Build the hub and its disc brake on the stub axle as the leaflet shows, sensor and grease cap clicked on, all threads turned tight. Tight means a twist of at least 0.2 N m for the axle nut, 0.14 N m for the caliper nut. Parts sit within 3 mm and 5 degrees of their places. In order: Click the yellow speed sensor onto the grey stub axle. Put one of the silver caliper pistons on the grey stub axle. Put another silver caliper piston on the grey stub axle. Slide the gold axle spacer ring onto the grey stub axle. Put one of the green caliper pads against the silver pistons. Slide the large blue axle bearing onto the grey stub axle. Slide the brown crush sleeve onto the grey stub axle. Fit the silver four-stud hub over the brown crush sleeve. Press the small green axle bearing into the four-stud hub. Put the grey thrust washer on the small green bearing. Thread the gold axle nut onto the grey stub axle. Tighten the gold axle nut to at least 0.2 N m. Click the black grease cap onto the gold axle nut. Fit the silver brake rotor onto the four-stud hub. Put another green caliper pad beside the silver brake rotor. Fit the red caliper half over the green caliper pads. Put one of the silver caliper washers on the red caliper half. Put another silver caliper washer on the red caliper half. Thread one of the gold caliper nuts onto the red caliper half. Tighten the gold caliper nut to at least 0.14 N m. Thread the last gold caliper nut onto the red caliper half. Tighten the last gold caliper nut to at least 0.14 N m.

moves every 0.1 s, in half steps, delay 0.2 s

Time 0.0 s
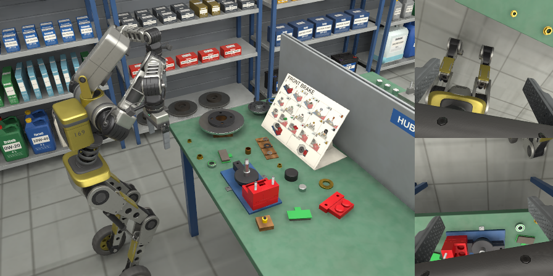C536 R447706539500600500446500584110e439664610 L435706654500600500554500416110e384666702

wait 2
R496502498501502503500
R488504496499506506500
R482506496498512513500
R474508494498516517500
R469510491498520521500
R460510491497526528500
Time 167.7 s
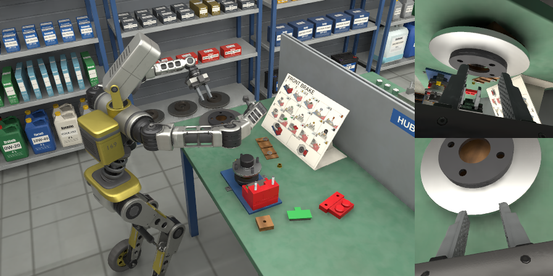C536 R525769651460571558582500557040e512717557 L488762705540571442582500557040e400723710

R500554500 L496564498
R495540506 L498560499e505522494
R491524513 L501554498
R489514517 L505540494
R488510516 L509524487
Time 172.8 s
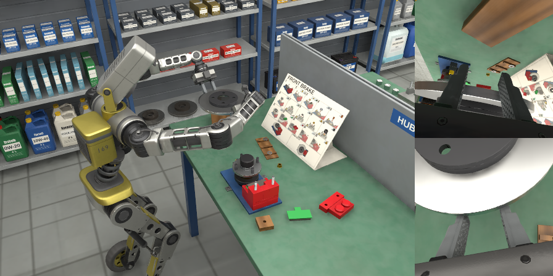C536 R522745635466572560588501548041e501706541 L496745685532573439588501548041e407714703

B495501490
B496500492
B497499495
B499500497
hold
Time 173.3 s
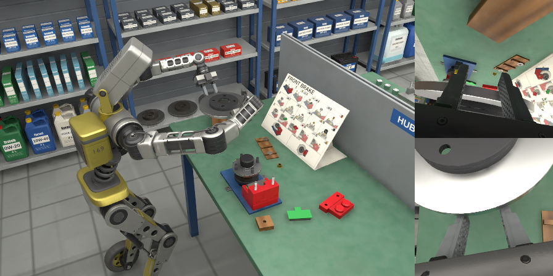C536 R522745628469572561590501544041e496706535 L497745679530573438589501545041e410714700

B499500497
B497500495
B496500492
B495500490
B494500487
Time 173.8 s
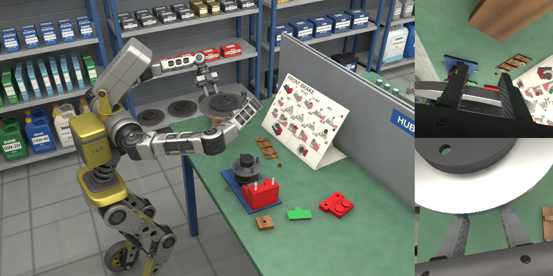C536 R521745626470572562590501543041e495706533 L498746676529573438590501543041e410714699

B493500486
B492500485
B492500484
B492500483
B492500483
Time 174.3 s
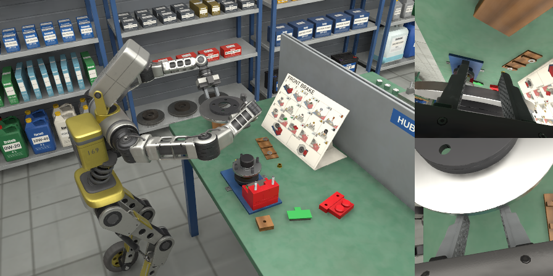C536 R520745617473572563592501539041e489706526 L499745669526573436592501539041e413714696

B492500484
B492500485
B493500486
B494500487
B495500490
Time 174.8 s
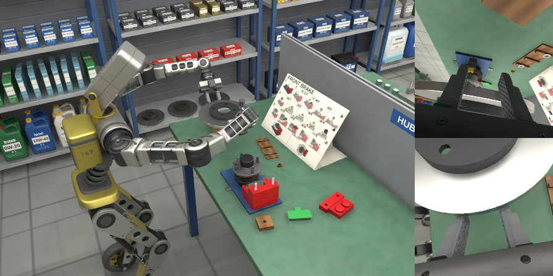C536 R518745606477572565594501533041e481706517 L500745659522573435594501533041e416714692

B496500492
B498500495
hold
B500500499
B498500497
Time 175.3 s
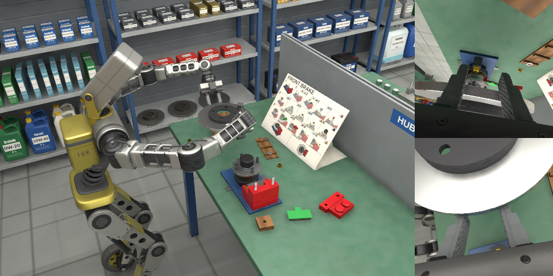C536 R516745600479572566596501529041e477706512 L500745654520573434595501530041e417714689

B497500494
B496500491
B495500489
B493500488
B493501486
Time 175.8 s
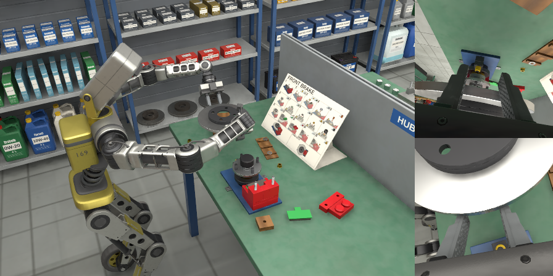C536 R516745598480572566596501528041e474706510 L500745652519573434596501529041e418714688

B492501484
B492500483
B492500484
B492500484
B492500484
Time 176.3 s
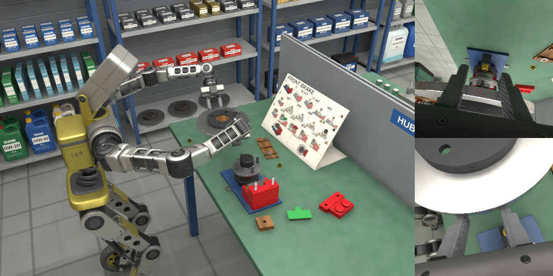C536 R513745588484572567597501522041e467706503 L500745643515573433597501523041e420714684

B493500485
B494500486
B494500488
B495500490
B496500493
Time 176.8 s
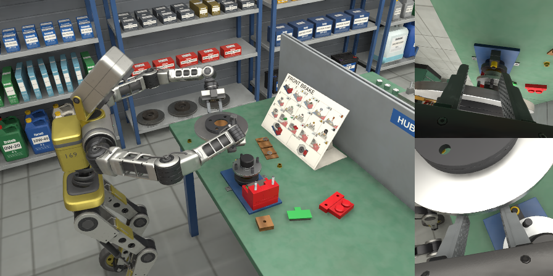C536 R509745579487572568598501517041e458706496 L500745634511573432598501518041e422714680

B498500496
B499500498
B499500498
B498500497
B497500494
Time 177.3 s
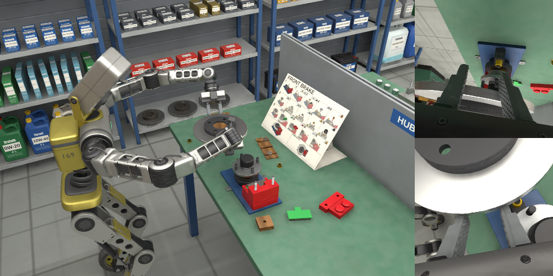C536 R507745574489572568599501514041e454706494 L499745630509573432599501515041e423714678

B496500491
B495500489
B494500487
B493500485
B492500484
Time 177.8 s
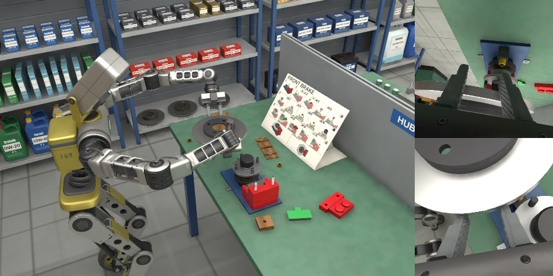C536 R505745570491572568599501512041e450706491 L499745626507573432599501512041e424714676

B491500484
B492500483
B492500483
B492500484
B493500486
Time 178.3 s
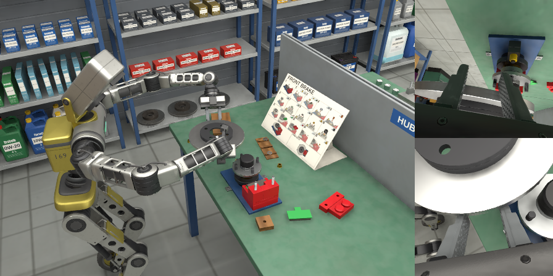C536 R500745561495572569600501506041e441706485 L497745617503573431600501506041e425714671

B494501487
B495501489
B495500491
B496500493
hold
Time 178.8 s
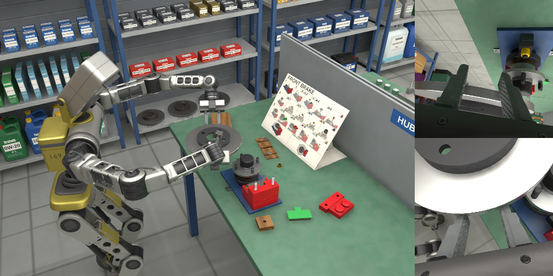C536 R496745553499572569600501501041e432706480 L496745609500573431600501501041e426714667

B500500498
B499500497
B497500494
B495500490
B493500487
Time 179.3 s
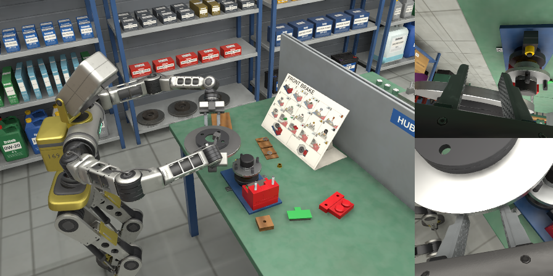C536 R494745550500572569600501499041e429706479 L495746607499573431600501499041e427714666

B493500485
B493500485
B493500485
B493500487
B495500490
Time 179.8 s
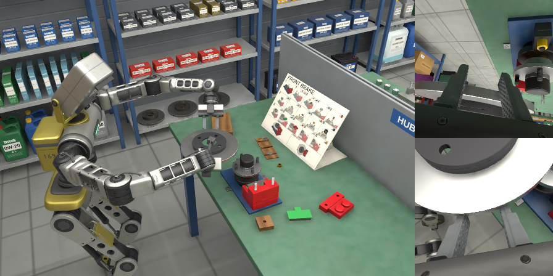C536 R490745544503572569600501495041e421706475 L493745600496573431600501495041e427714662

B497500493
hold
hold
B501500499
B503500496
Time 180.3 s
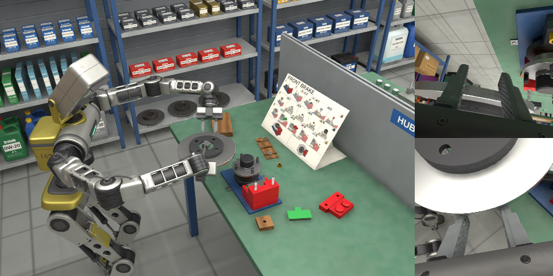C536 R486745538505572569600501491041e415706472 L491745594493573432600501491041e428714659

B504500495
R499476511 B505500494
B506500493
B507500491
B508500491
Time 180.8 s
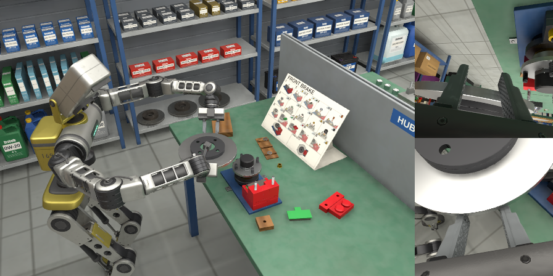C536 R487745537506572569599501490041e416706472 L493745593492573432600501490041e430714658

B509500490
B509500489
B510500488
B510500488
B511499488
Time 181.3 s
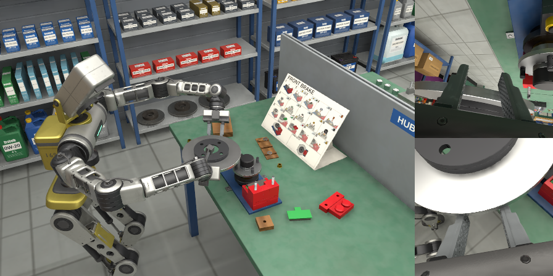C536 R490745532509572568599501486041e416706469 L498745587490573432599501486041e438714655

B511499488
B510500487
B510500487
B510500488
B510500489
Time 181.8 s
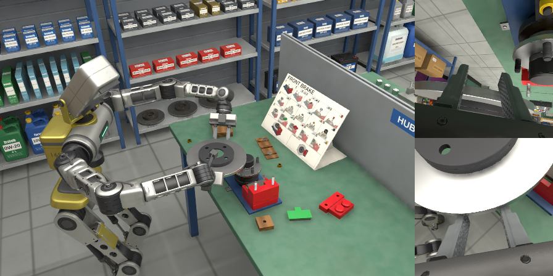C536 R493745525512572568598501481041e417706466 L504745580487573433598501482041e447714650

B509500490
B508500491
B507500491
B507500492
B506500493
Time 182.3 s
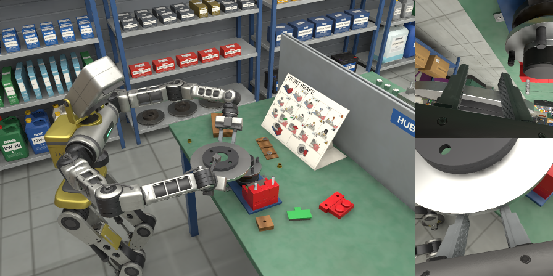C536 R496745519515572567597501477041e417706463 L509745574484573433597501478041e455714646

B504500495
B503500496
hold
hold
B501500499
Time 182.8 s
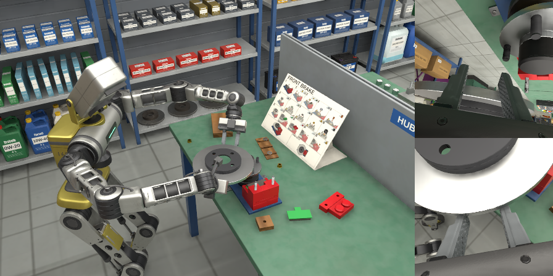C536 R497745516516572567597501475041e417706462 L511745570482573434597501476041e459714644

B502500498
B503500497
B504500495
B505500494
B506500492
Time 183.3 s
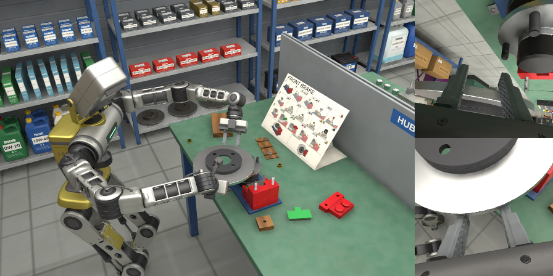C536 R498745515517572567597501474041e417706461 L512745569482573434597501475041e461714643

B508500491
B509500490
B509500490
B509500489
B510500488
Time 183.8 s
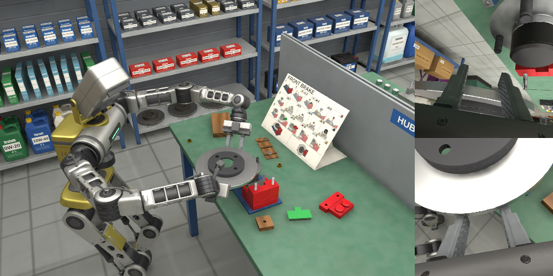C536 R499745510519572566596501472041e418706459 L516745564480573434596501472041e466714640

B510500488
B510500488
B511500488
B511500488
B510499488
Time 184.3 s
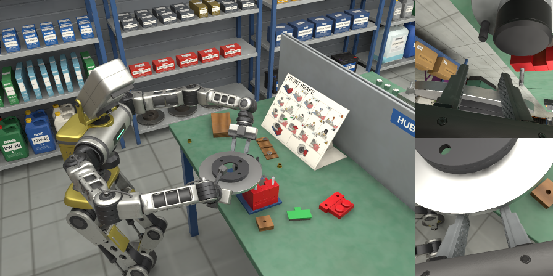C536 R502745504522572566595501467041e418706457 L520745557477573435595501468041e474714634

B509499488
B509500489
B509500490
B508500491
B507500492
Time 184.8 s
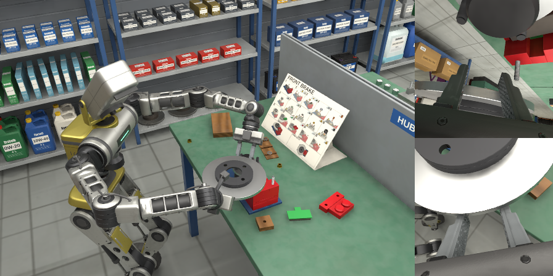C536 R503745497525572565593501463041e418706453 L524745549474573436593501464041e482714628

B506500493
B504500495
B503500496
hold
B501500499
